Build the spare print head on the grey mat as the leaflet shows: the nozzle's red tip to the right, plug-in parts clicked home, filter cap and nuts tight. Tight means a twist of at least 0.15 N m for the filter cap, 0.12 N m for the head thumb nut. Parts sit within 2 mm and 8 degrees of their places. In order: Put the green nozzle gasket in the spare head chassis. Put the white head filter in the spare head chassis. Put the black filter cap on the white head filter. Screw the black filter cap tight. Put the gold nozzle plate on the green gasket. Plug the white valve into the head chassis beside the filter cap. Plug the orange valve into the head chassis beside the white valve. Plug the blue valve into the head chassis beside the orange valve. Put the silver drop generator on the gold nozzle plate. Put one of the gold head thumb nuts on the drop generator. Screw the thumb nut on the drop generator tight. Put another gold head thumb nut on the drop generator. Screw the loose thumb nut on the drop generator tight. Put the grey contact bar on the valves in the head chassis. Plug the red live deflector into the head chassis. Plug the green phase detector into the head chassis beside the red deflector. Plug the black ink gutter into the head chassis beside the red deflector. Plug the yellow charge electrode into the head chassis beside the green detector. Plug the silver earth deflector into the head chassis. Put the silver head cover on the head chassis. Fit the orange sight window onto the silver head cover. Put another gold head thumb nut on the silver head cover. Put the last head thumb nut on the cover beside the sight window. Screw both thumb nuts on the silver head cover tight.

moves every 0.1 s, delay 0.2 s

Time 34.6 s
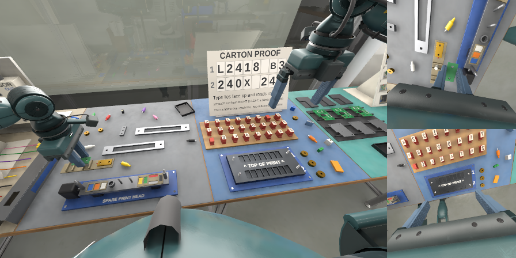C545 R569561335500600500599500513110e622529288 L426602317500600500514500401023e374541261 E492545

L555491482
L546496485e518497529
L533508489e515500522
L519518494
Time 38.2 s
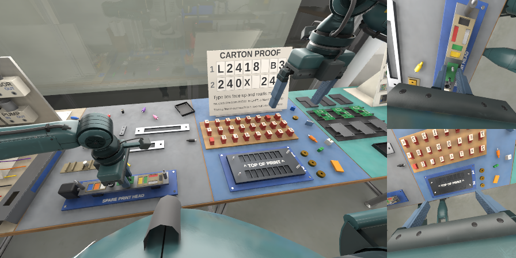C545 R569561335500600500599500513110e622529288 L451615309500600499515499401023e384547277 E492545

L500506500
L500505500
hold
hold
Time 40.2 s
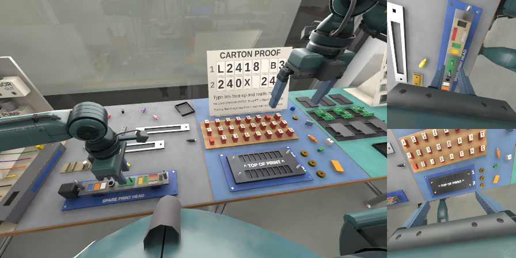C545 R569561335500600500599500513110e622529288 L450602309500600500515500401031e382542275 E492545

L446510523
L444514524e488502478
L443515524e491501482
L445514524500500500497e494501488
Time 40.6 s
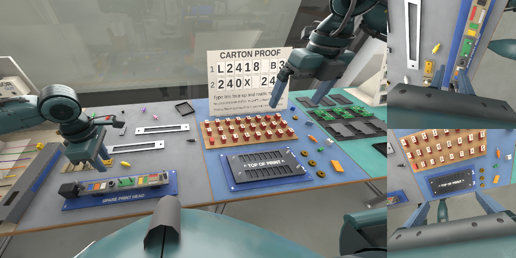C545 R569561335500600500599500513110e622529288 L430603318501600499515499401031e376543265 E492545

L451514521
L462515516
L480518509
L493517503
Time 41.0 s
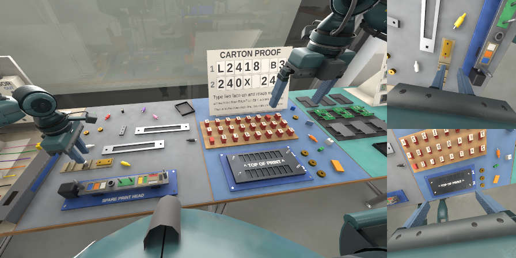C545 R569560335500600500599500513110e622529288 L407609327501600499515499401028e374543261 E492545

L499510501
L500504501
hold
hold
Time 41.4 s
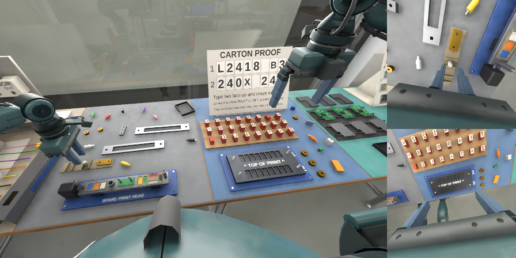C545 R569560335500600500599500513110e622529288 L403614329501600499515499401028e374545262 E492545

hold
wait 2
L501509501501500501500
L501518502501501501500
L501519502
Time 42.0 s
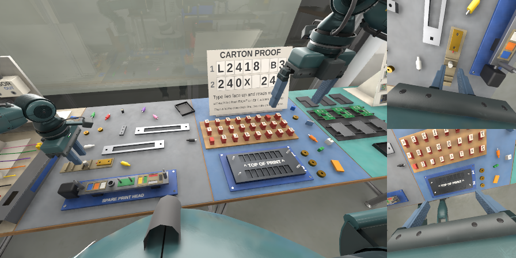C545 R569560335500600500599500513110e622529288 L403616329500600500515500401028e374546262 E492545

L500514501
L500507500
hold
L500501500
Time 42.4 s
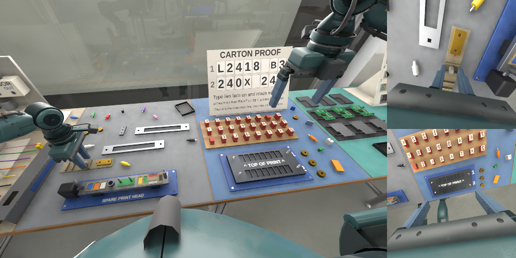C545 R569560335500600500599500513110e622529288 L403622330500600500514500401028e375548263 E492545

L500500500500500500494
L500500500
hold
L500500500500500500494
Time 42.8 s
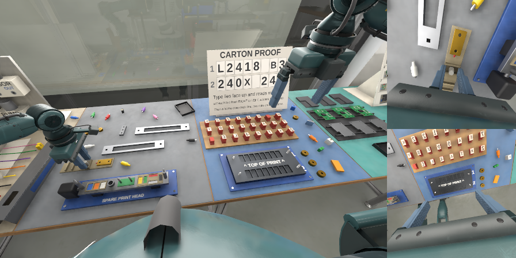C545 R569560335500600500599500513110e622529288 L403623330500600500514500401023e375548263 E492545

hold
L500500500500500500494
hold
L500500500500500500496
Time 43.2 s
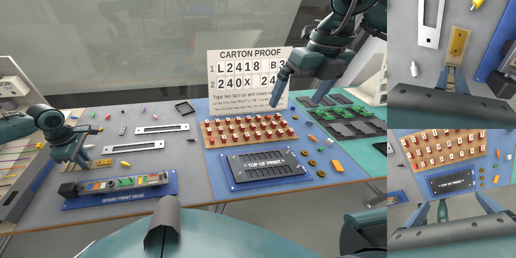C545 R569560335500600500599500513110e622529288 L403623330500600500514500401013e375548263 E492545

hold
L500500500500500500496
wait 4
L500486500
L500472500
L502463498
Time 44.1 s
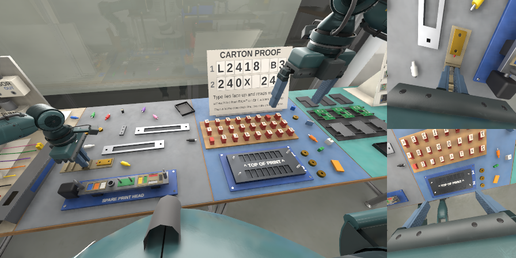C545 R569560335500600500599500513110e622529288 L403620330500600500514500401011e375547263 E492545

L507461495e497486495
L522468486e497486495
L538478476
L545483470
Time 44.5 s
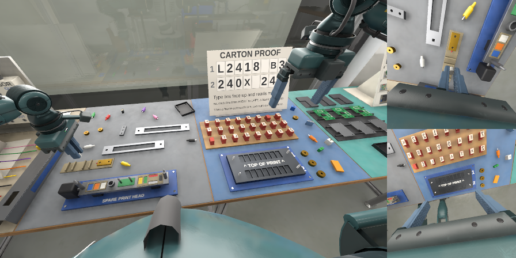C545 R569561335500600500599500513110e622529288 L408605327500600501514501401011e374542260 E492545

L547484469
L545486471
L539491474
L531501480
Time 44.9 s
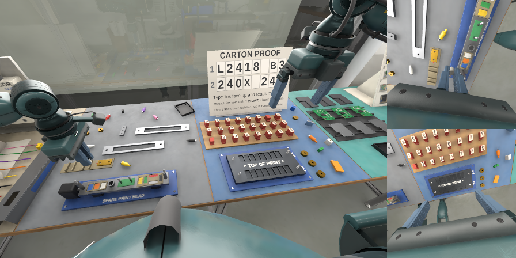C545 R569561335500600500599500513110e622529288 L428598314499600500514501401011e374541262 E492545

L521512486
L511520492e502504505
L504524497
L501521500
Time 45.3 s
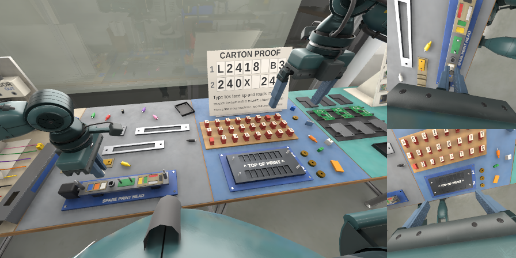C545 R569561335500600500599500513110e622529288 L438603307500600500514500401011e376541265 E492545

L500517500
L500510500501500500500
L500504500
hold
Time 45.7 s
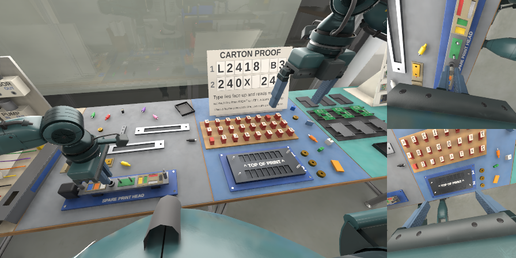C545 R569561335500600500599500513110e622529288 L438609307500600500514500401011e376544266 E492545

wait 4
L500502500
L500504501
L500505501
L500505500
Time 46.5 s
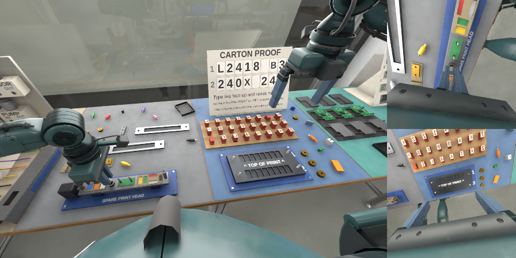C545 R569561335500600500599500513110e622529288 L438610307500600500514500401011e376545266 E492545

L500505499
L500506500
L500507500
L500506500
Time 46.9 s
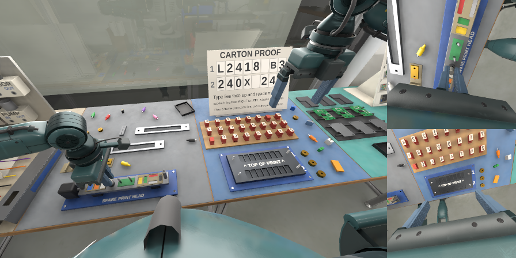C545 R569561335500600500599500513110e622529288 L438612307500600500514500401011e376546266 E492545

L500504500
hold
hold
L500500500
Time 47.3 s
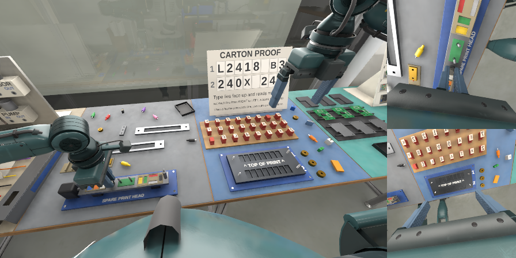C545 R569561335500600500599500513110e622529288 L439614307500600500514500401011e377546266 E492545

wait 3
L500500500500500500510
L500500500500500500509
hold
hold
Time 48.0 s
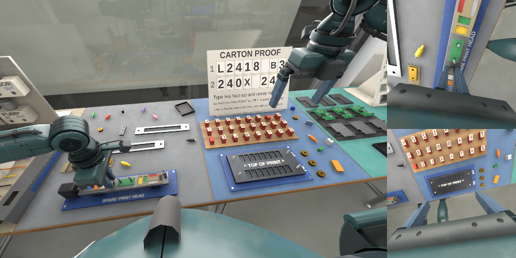C545 R569561335500600500599500513110e622529288 L439614307500600500514500401021e377546266 E492545

L500499500
L500489500
L500475500
L499463501500498500500
L498456500499496500503
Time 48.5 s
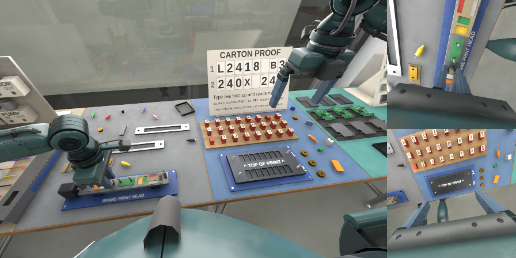C545 R569561335500600500599500513110e622529288 L439610307500600501514501401020e376544266 E492545

L484462497499495500500
L464475494500494500503
L448487491500494500500
L440496490499494500500
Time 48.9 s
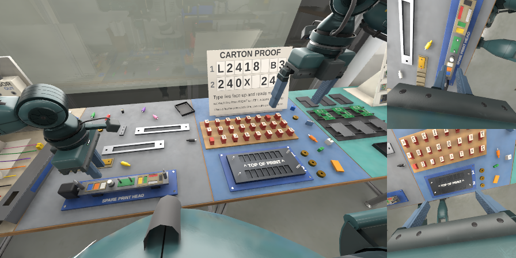C545 R569561335500600500599500513110e622529288 L433593306500600500520500402026e372539258 E492545

L438500490499494500500
L437501489500494500505
L436501489500494500500
L436500489500494501503
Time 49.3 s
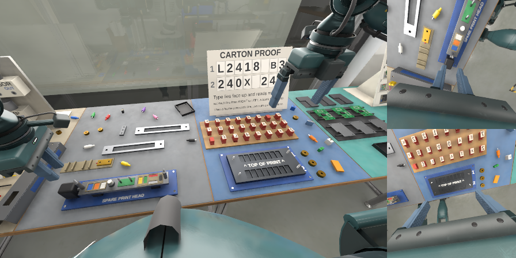C545 R569561335500600500599500513110e622529288 L407591302501600500530500404030e367540235 E492545

L437501489500494501500
L437502490500494500500
L437507490500494500500
L439514490500494501505
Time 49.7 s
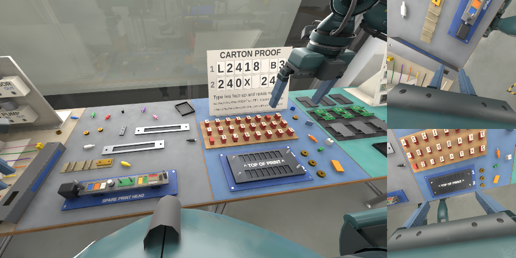C545 R569561335500600500599500513110e622529288 L378592296501600500538500408034e367540221 E492545

L441522491500494501500
L445529491500494501500
L452532493500495501500
L459532494500496501500
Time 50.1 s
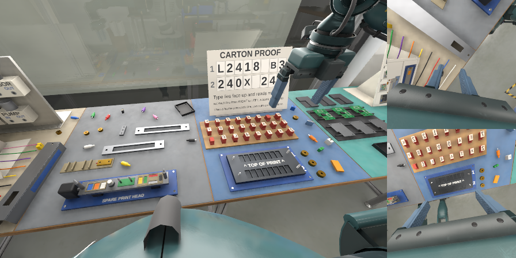C545 R569561335500600500599500513110e622529288 L351599292501600500547500412039e368541219 E492545

L474528497500497501500
L490523500500499501503
L498515501
L500507501
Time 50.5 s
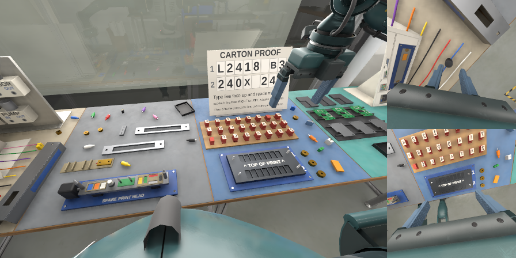C545 R569561335500600500599500513110e622529288 L336613289501600500551499414039e367542223 E492545

L501503501
hold
hold
L500500500
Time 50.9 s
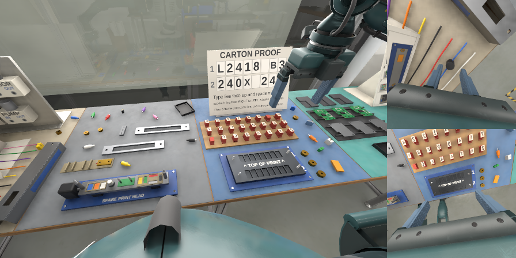C545 R569561335500600500599500513110e622529288 L336615289500600500551500414042e367542224 E492545

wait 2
L498510500
L497520501
L498521502
L499516501
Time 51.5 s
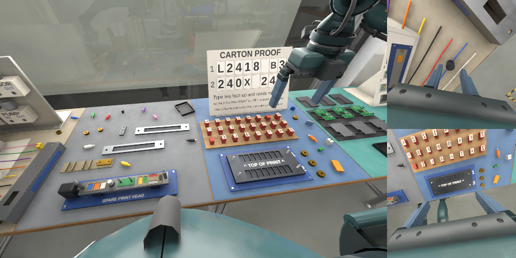C545 R569561335500600500599500513110e622529288 L335619290500600500551500414042e367543225 E492545

L500509500
hold
hold
L500499500501500500492
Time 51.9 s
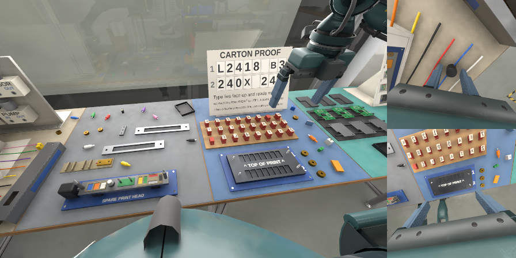C545 R569561335500600500599500513110e622529288 L335624290500600500551500414042e367544227 E492545

hold
L500500500500500500492
hold
L500500500500500500492
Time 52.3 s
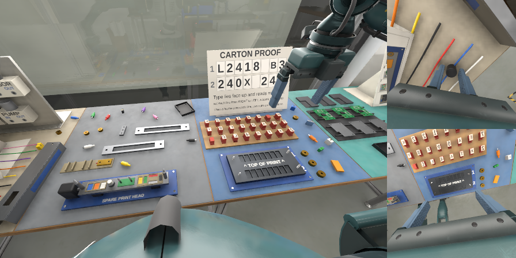C545 R569561335500600500599500513110e622529288 L335624290500600500551500414029e367544227 E492545

hold
L500500500500500500492
hold
hold
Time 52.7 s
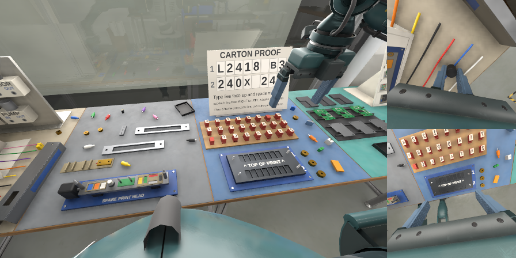C545 R569561335500600500599500513110e622529288 L335624290500600500551500414024e367544227 E492545

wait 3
L500484500
L501468501
L504459503500501500500
L510459508499503499500
L526469521499505500500
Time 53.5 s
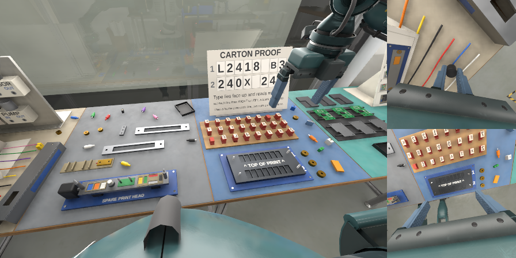C545 R569561335500600500599500513110e622529288 L335614290500600501551501414024e367542224 E492545

L542481535500506500500
L550487541500506500500
L552488542500506500500
L552488542500506500500
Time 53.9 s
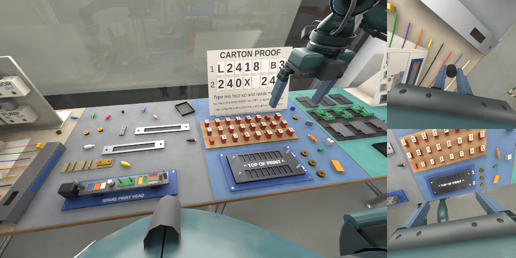C545 R569561335500600500599500513110e622529288 L349602301500600500544500410024e367542230 E492545

L552488540500506499500e504499539
L556489534500506499500e506497536
L560490524500506500500e507499531
L563494507500506500500e505500520
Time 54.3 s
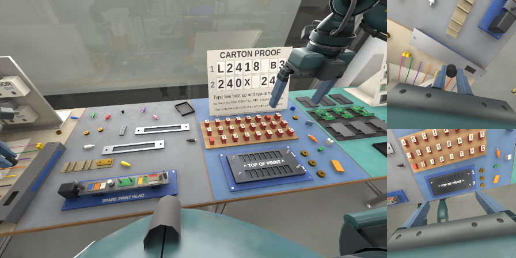C545 R569561335500600500599500513110e622529288 L373597319500600500536500407024e369543246 E492545

L564497493500507500500e503499511
L564498483500506499500
L563499478500506499500
L562500476500506499500
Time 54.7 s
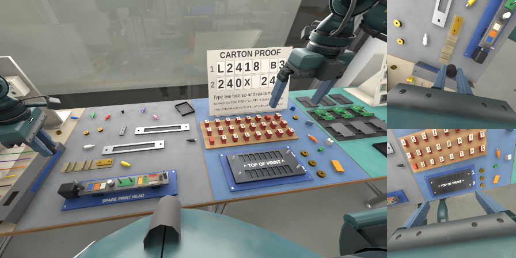C545 R569561335500600500599500513110e622529288 L401594321499600500526500404024e371542253 E492545

L560501476499506499500
L551504480499505499500
L540509485500504500500e509503520
L526518490e507504514
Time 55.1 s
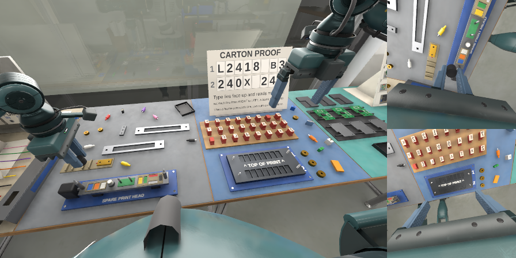C545 R569561335500600500599500513110e622529288 L430595310500600500517500401024e374544261 E492545

L513524494
L505523498
L501519500500500499500
L500512500
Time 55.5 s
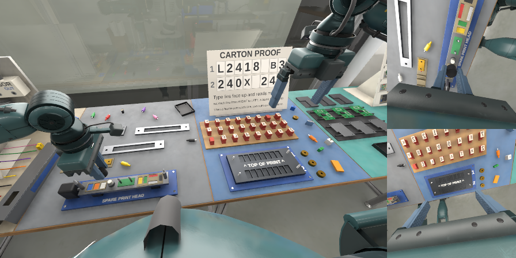C545 R569561335500600500599500513110e622529288 L438603307500600500515500401024e376547265 E492545

L500506500
hold
hold
hold
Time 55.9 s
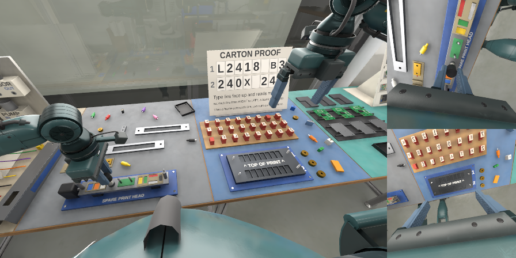C545 R569561335500600500599500513110e622529288 L438607307501600500515500401024e376548265 E492545

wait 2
L500505499500501501500
L500510498
L500508498
hold
